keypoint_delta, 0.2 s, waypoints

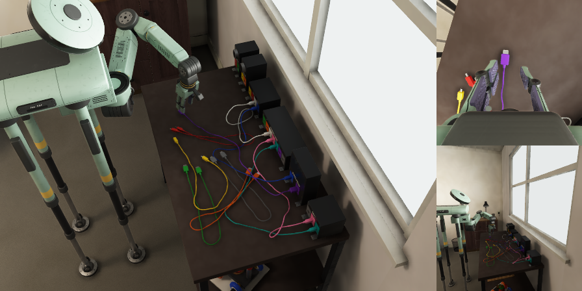R -180 1421 1409, -15 98 16, 70 -1 71, 44. Base. Camera 1483, -2 77 64, 100 3 0

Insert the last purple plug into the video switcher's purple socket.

R498500503499500501499500501 B500500500
